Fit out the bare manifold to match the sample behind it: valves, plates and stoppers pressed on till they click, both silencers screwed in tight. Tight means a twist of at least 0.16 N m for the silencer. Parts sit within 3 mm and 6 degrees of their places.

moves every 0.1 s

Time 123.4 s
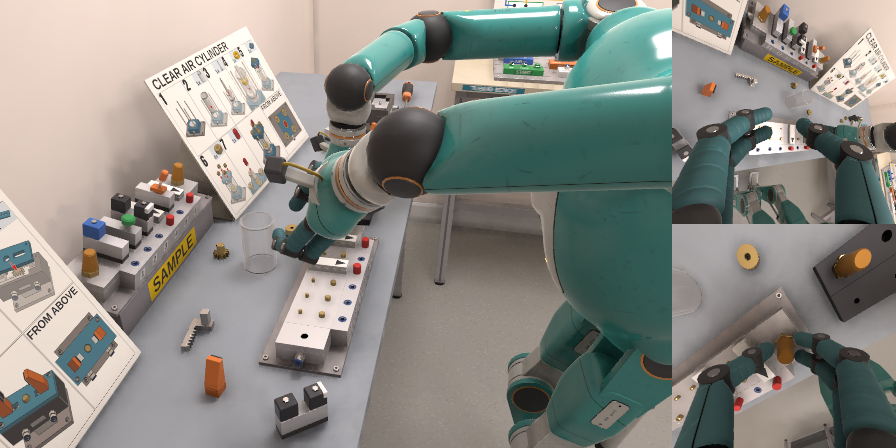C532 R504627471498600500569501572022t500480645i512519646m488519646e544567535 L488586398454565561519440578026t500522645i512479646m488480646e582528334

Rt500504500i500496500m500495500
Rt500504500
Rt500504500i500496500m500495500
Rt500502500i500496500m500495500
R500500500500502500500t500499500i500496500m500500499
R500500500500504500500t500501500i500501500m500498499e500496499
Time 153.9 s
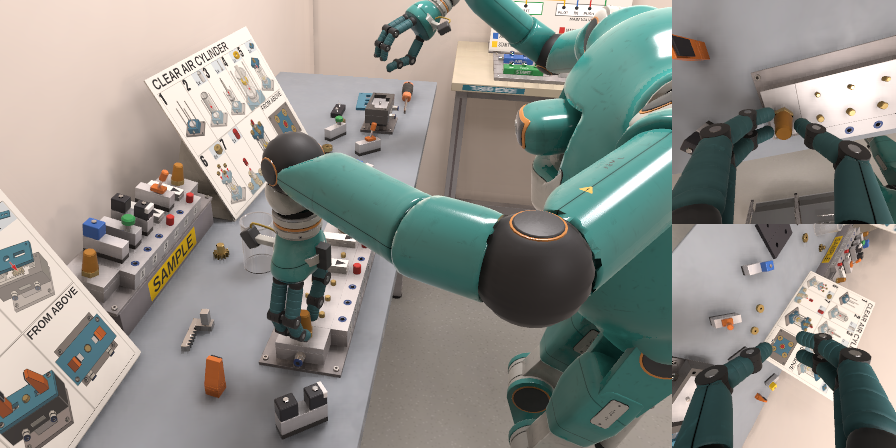C532 R528587573432564465449424459026t500478645i512521647m488521647e629593598 L490629404503600500539499592021t500520645i512482646m488482646e540567350

L499500501499446500500
L499500500499447500500
L500500500498447500500e499497500
L500500500498446500500
L499499500499446500500
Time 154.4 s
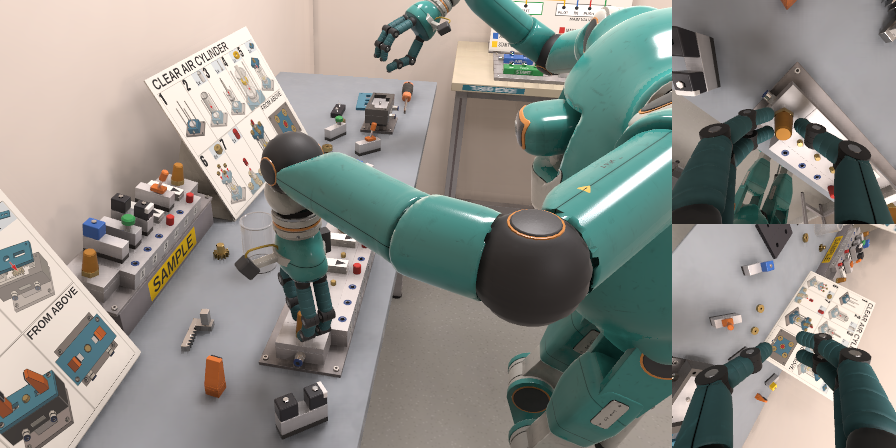C532 R529587573432564465449424459026t500478645i512521647m488521647e629593598 L490629404503600500444502583022t500520645i512481647m488481646e540567350

L499499499499446500500
L500501499499447500500
L500501500499447500500
L500500500499446500500
L500500499498446500500
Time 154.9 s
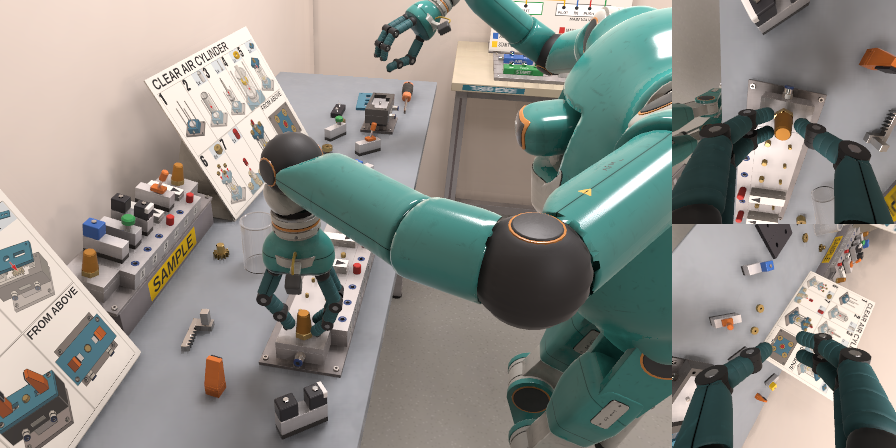C532 R529587573432564465449424459026t500478645i512521647m488521647e629593598 L490629404503600500400503497022t500520645i512481647m488481646e540568350

L500500499498447500500
L500500500499447500500
L500500500499446500500
L501500500499446500500
L501500500499446500500
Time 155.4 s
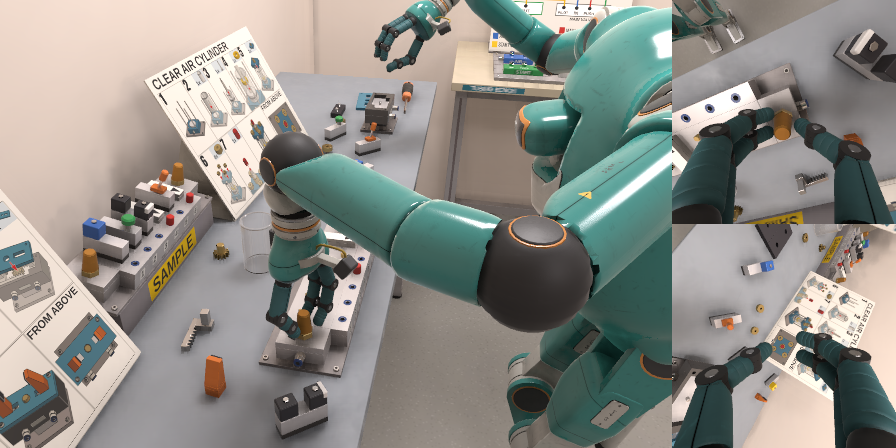C532 R528587573432564465449424459026t500478645i512521647m488521647e629593598 L490629404503600500448501414022t500520645i512481647m488481646e540569350

L500500500499447500500
L500500500499448500500
L500500500499455500500e500497500
L501500500499464500500
L500500500500479500500
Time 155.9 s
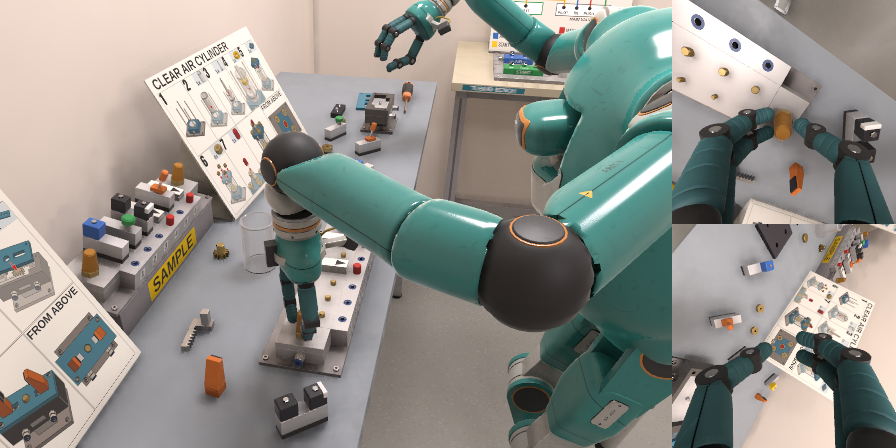C532 R529587573432564465449424459026t500478645i512521647m488521647e629593598 L490628404503600500532499405022t500520645i512481647m488481646e540568350

hold
L500500500
hold
Lt500497500i500504500m500504500
Lt500496500i500505500
L500500499t500496500i500505500m500505500
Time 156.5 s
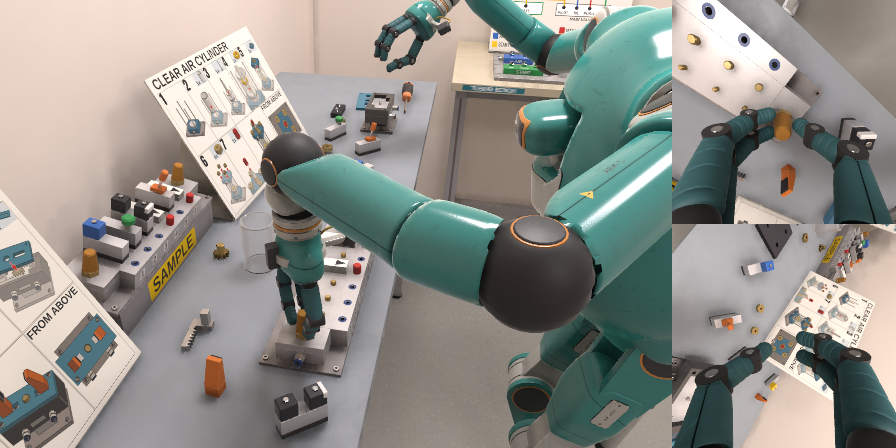C532 R529587573432564465449424459026t500478645i512521647m488521647e629593598 L490629404503600500538499407017t500518645i512484647m488484646e540568350

Lt500496500i500505500m500505500
Lt500496500i500505500m500505500
L500500500500501500500t500497499i500503499m500503499
L500500500500503500500t500487494i500510495m500510495
L500500500500509500500t500479489i500517492m500516492
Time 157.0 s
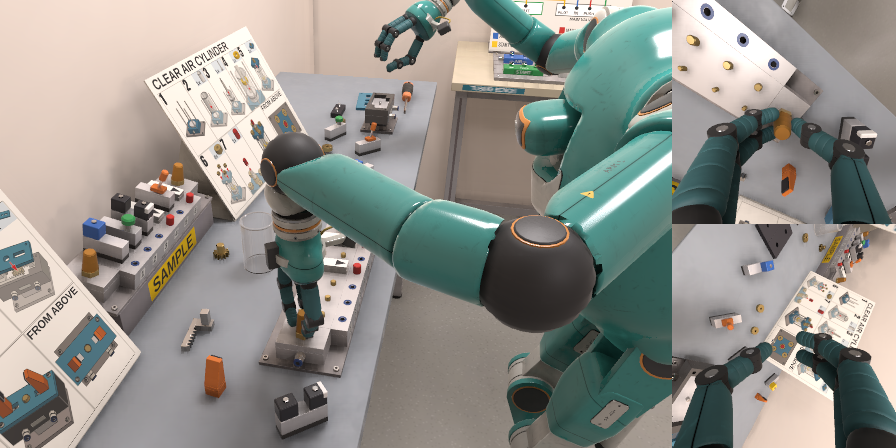C532 R528587573432564465449424459026t500478645i512521647m488521647e629593598 L490629403503600500536499407011t500515645i512487647m488487646e540568349

L500500500500515500500t500477487i500519491m500518491
L500499500500526500500t500477488m500518492
L500499500501536500500
L500499500501544500500
L500499500501549500500
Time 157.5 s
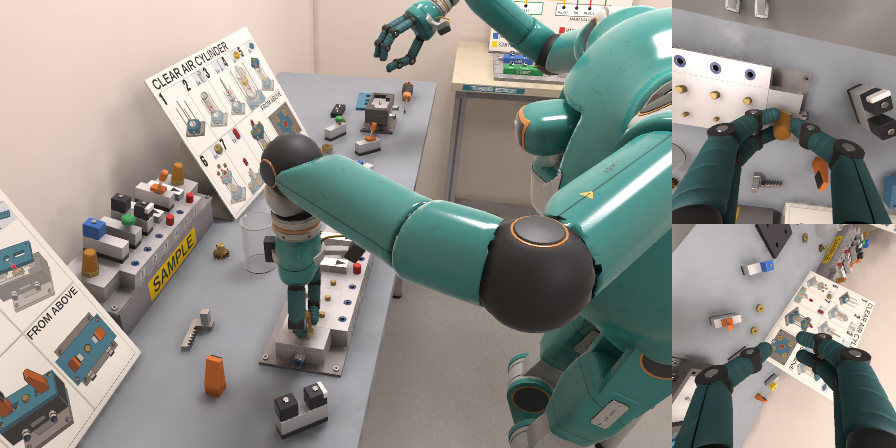C532 R528587573432564465449424459026t500478645i512521647m488521647e629593598 L490629403503600500483501402009t500514644i512488646m488488646e540568349

L500499501501551500500
L500499501501552500500
L500499501501552500500
L500500501501552500500
L500500501501552500500
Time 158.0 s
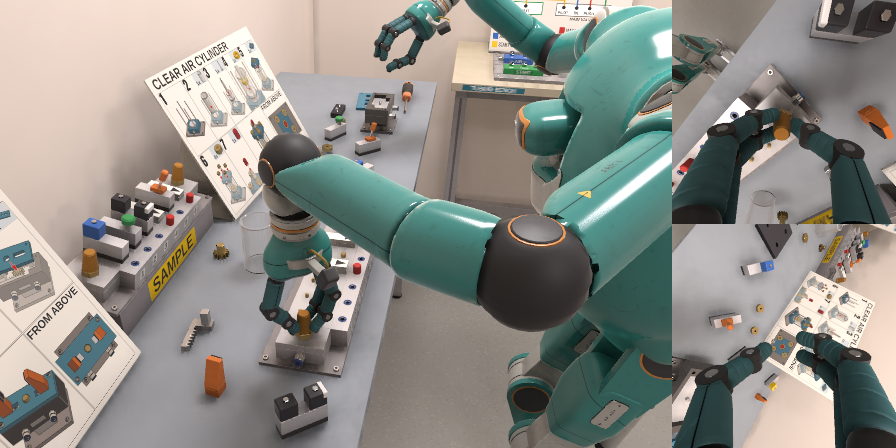C532 R528587573432564465449424459026t500478645i512521647m488521647e629593598 L489629404503600500409503458009t500514644i512488646m488488646e540568350

L501499501501552500500
L501499501501552500500
L501500501501552500500
L501500500501552500500
L501500500501552500500
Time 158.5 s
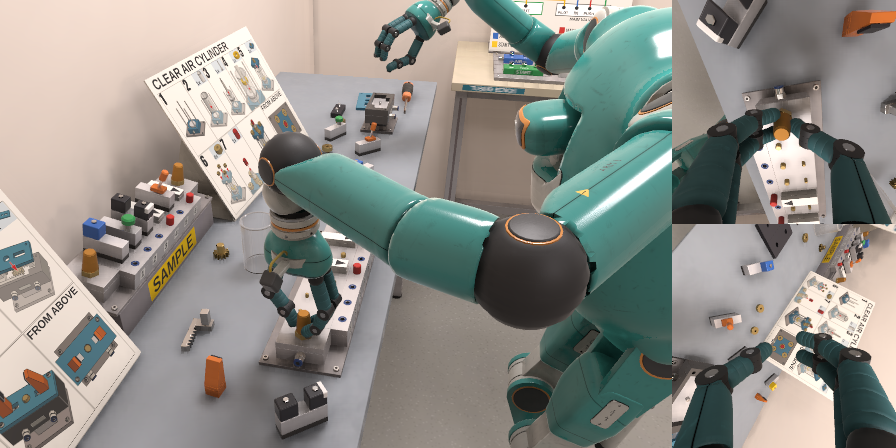C532 R528587573432564465449424459026t500478645i512521647m488521647e629593598 L489629404503600500414503551009t500514644i512488646m488488646e539568350

L501500500501552500500
L501500500502552500500
L501500500502552500500
L501500500501552500500
L501500499501552500500e500495499
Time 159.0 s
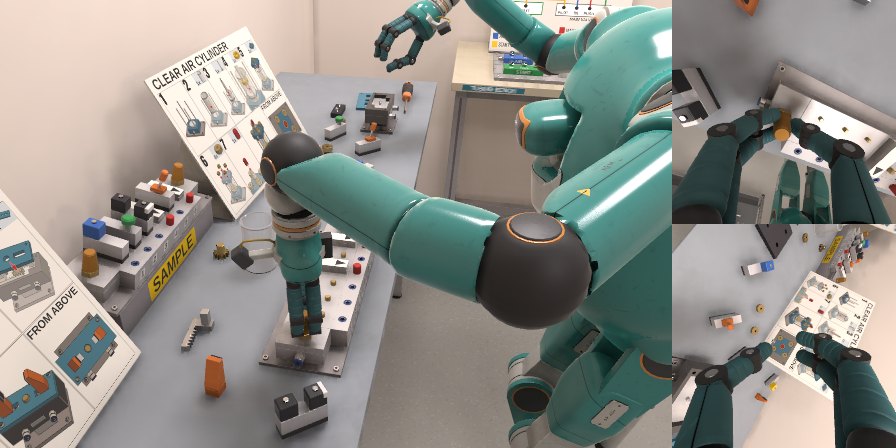C532 R528587573432564465449424459026t500478645i512521647m488521647e629593598 L490629404503600500493501600009t500514644i512488646m488488646e540568350

L501500499501552500500
L501500499502552500500
L501500499502552499500
L501500499501552499500
L501500499501551500500
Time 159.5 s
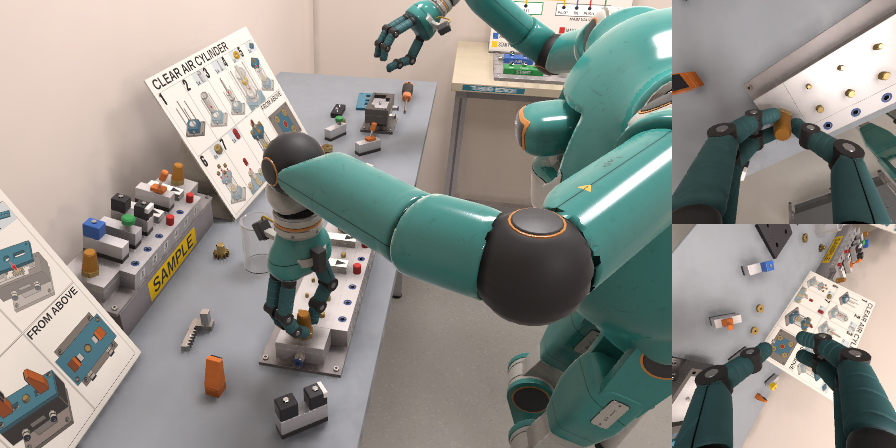C532 R528587573432564465449424459026t500478645i512521647m488521647e629593598 L490629404503600499578498562009t500514644i512488646m488488646e540567350

L500500499502551500500
L500500499502552499500
L500500499501552499500
L500500499501551500500
L500500499501545500500
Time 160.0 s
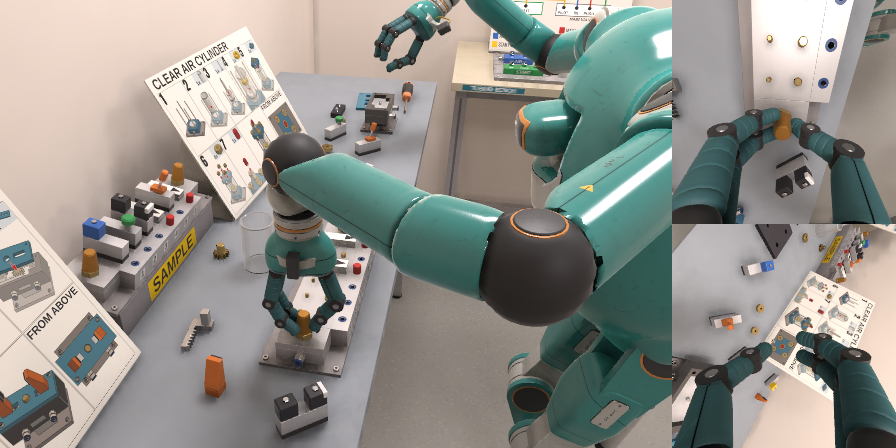C532 R528587573432564465449424459026t500478645i512521647m488521647e629593598 L490629404502600500596498472009t500514644i512488646m488488646e540566349

L500500499501535499500
L500500500500520499500
L500500500
hold
hold
Lt500488495i500509496m500509496
